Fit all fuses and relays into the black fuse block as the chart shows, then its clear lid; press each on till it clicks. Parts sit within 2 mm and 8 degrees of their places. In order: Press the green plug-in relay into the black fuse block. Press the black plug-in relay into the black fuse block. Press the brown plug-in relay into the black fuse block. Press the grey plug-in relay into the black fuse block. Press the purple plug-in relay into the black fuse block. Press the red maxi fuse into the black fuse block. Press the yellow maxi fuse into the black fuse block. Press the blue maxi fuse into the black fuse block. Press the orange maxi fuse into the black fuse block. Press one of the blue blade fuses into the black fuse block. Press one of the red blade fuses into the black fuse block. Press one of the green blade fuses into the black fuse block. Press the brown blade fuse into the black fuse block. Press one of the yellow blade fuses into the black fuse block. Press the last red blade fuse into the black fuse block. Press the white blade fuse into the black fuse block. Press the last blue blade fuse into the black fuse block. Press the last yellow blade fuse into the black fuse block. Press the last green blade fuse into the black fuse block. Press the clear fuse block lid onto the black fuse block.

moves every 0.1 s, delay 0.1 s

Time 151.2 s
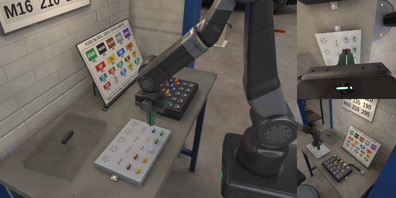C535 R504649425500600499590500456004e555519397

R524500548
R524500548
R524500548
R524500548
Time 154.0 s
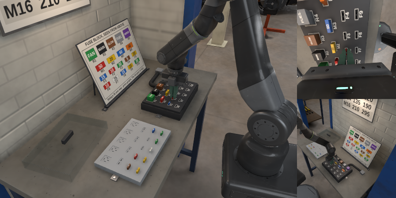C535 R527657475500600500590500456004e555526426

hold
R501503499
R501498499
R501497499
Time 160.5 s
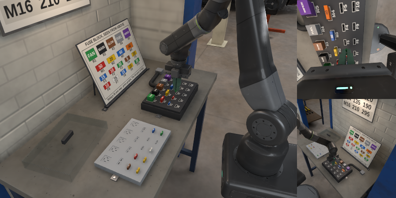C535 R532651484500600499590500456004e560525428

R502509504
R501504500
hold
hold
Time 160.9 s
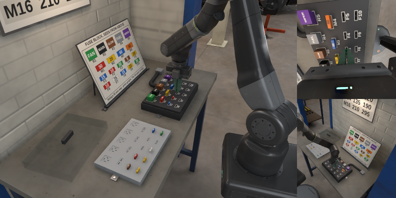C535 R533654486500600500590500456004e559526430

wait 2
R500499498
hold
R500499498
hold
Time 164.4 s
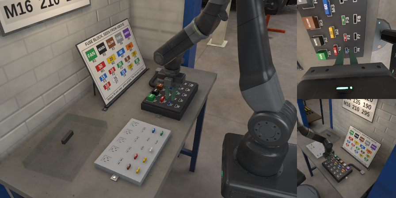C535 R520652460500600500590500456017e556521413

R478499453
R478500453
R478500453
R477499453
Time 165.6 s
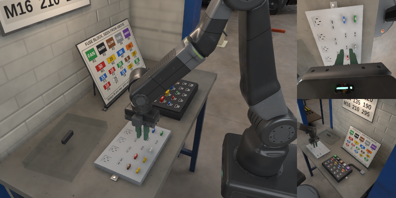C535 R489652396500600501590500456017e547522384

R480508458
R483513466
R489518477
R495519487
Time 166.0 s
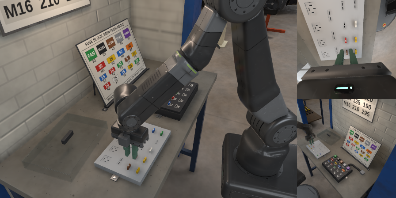C535 R483657382500600501590500456017e539527377

R498516495
R500511500
hold
hold
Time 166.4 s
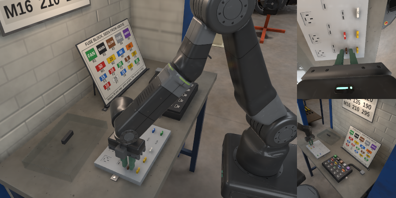C535 R481663380500600500590500456017e535530375

hold
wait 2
R502500502
hold
R501499501
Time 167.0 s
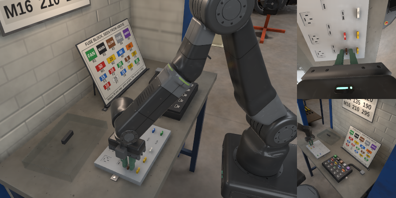C535 R482663381500600500590500456017e536529375

hold
hold
R501499500500500500483
hold
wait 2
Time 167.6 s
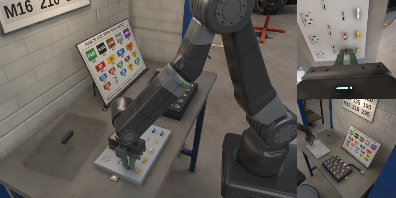C535 R482663380500600500590500456004e536529375

hold
hold
R501498501
R501491501
R502483502
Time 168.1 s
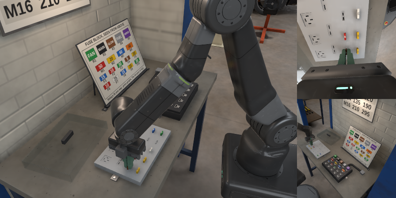C535 R482662381500600500590500456004e537529376

R505475508
R509472516
R516476530
R522484542
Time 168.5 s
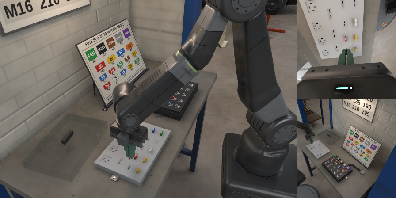C535 R485651388500600500590500456004e546523381

R524492548
R524497549
R525499549501500500500
R525500549
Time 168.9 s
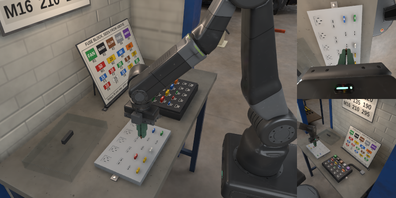C535 R495649409500600499590500456004e552520390

R525500549
R525500549
R525500549
R525500549
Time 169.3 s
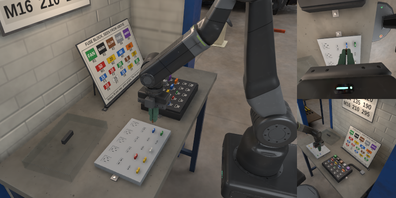C535 R506649430500600499590500456004e556519399

R524500549
R524500549
R525500549
R525500549
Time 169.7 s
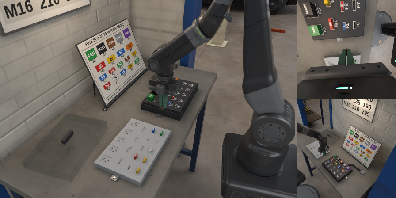C535 R516649452499600499590500456004e558520409

R524500549
R524500549
R524499549
R524500548
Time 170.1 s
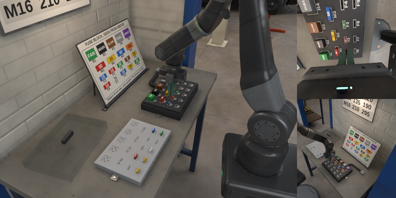C535 R527649473500600499590500456004e560522421

R523501546
R522502544
R519504537
R515507529
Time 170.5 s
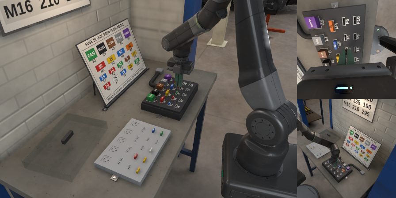C535 R536650492500600499590500456004e562526432

R509509517
R505510508
R502507502
hold
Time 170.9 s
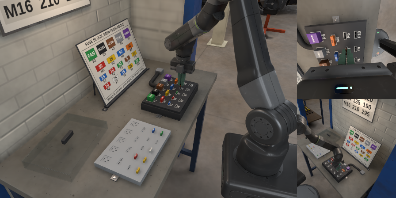C535 R539654498500600500590500456004e561529437

hold
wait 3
R500499498
R500499497
hold
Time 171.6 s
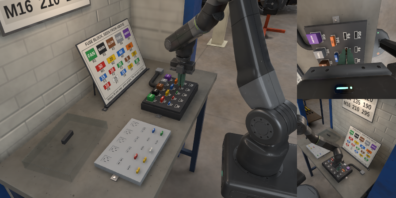C535 R538654497500600500590500456004e561529437

R500499499
hold
hold
R500501498
R500504498
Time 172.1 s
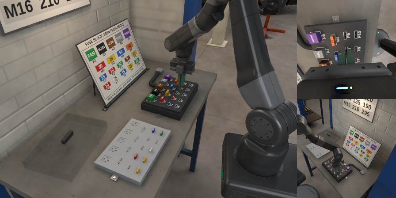C535 R538654497500600500590500456004e561529437

R501507499
R501508499
R500510499
R500513498
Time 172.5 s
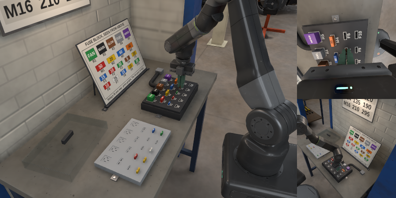C535 R538657497500600500590500456004e560530438

R500511498
hold
R500504499
R500499498
R501498498
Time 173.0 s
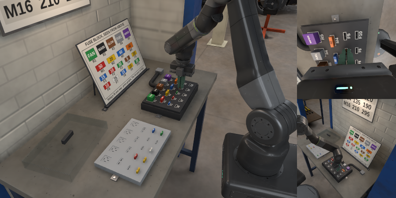C535 R538657497500600500590500456004e560530438

hold
hold
R500498498500500500513
hold
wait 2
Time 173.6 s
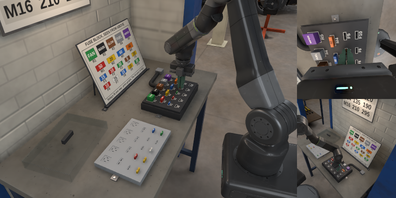C535 R538657497500600500590500456004e560530438

hold
hold
R500496497
R498489491
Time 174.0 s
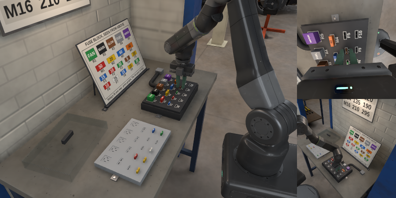C535 R538656497500600500590500456017e560529438

R493487480
R487491466
R483495456
R482497452
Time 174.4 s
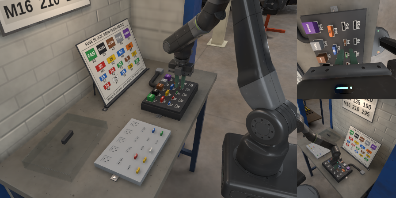C535 R533652484500600500590500456017e560525428

R482498451
R481499451
R481500451
R481500451
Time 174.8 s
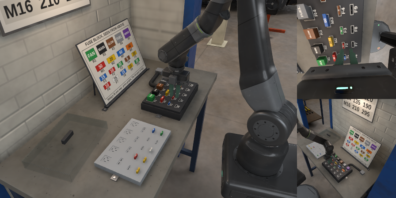C535 R526652465500600500590500456017e559521416

R482499451
R482499452
R481500452
R481500451
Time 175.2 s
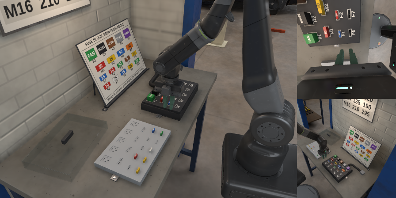C535 R518652444500600501590500456017e557519405

R481499451
R481499452
R481500452
R481500452
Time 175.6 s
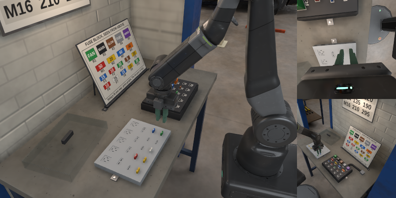C535 R509652423500600501590500456017e556518395

R481500452
R481501452
R481504453
R482507457
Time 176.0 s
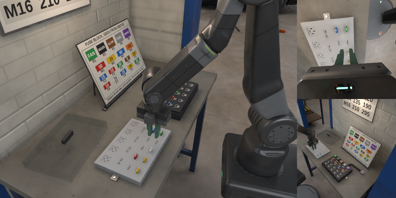C535 R501653402500600501590500456017e553519386

R486513465
R490518475
R494520486
R498517495
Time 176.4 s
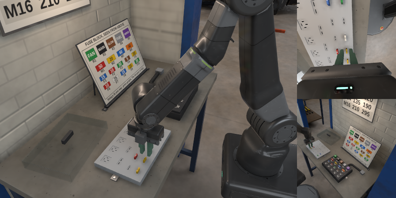C535 R496659388500600501590500456017e545524379

R500511499
hold
hold
R501499501
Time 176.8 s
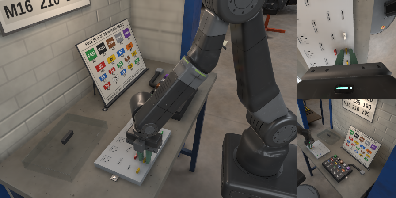C535 R495663387500600500590500456017e542525379

hold
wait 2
R501500501
R501500502
hold
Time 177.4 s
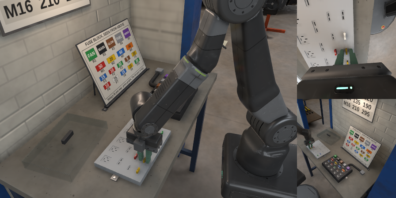C535 R495663388500600500590500456017e542525379

hold
hold
R501499500500500500483
hold
hold
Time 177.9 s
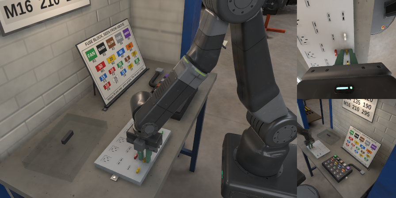C535 R495663388500600500590500456005e542525379

hold
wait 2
R501495500
R501487500
R503478504
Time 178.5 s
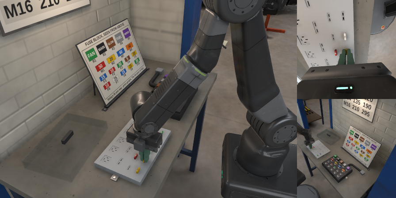C535 R495661388500600500590500456004e544524379

R506473512
R511474524
R516481538
R520489547
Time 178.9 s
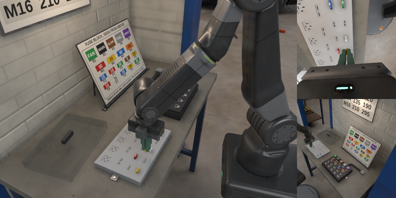C535 R498651395500600500590500456004e555519385

R521495550
R521498551
R521499551
R521500551
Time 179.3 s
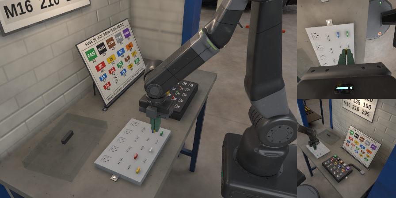C535 R507649417500600499590500456004e559517395

R521500551
R521500551
R521500550
R522500550
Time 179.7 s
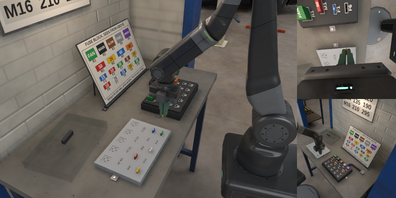C535 R516649439500600499590500456004e560518404

R521500551
R521500551
R521500551
R521500550
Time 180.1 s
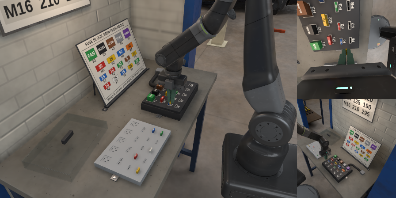C535 R525649461500600499590500456004e561520415

R521501550
R521500550
R521500550
R520501549
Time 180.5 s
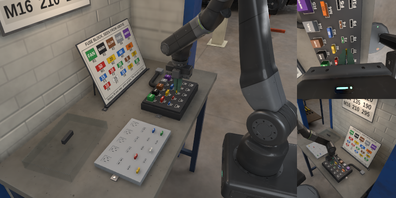C535 R534649483500600499590500456004e562524428

R519501547
R518503542
R515505534
R510508523
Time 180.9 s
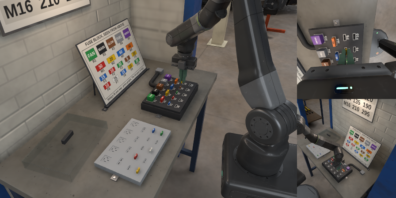C535 R542650503500600499590500456004e563529440

R506510513
R502508505
R501504500
hold
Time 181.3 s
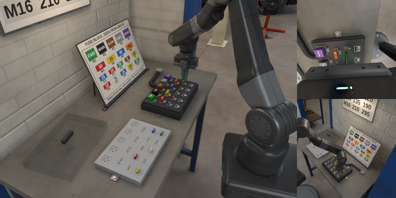C535 R544654509500600500590500456004e563532444

hold
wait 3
R500498498
hold
hold
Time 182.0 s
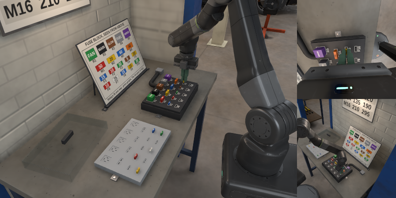C535 R544654508500600500590500456004e563532443

hold
R500502499
R500505499
R500507499
R501508499
